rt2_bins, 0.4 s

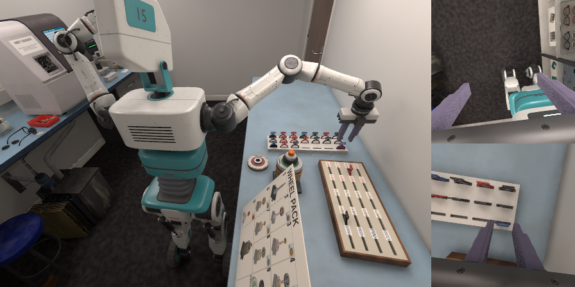R 250 -755 88, 19 1 -98, 4 -100 0, 36. L 335 163 433, 0 0 -100, 0 -100 0, 128. Base. Camera -566 -377 700, 75 22 -62, 20 -97 -11

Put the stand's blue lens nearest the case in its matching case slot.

0 128 128 123 128 128 128 183 128 128 128 128 128 128 0 128 128 128
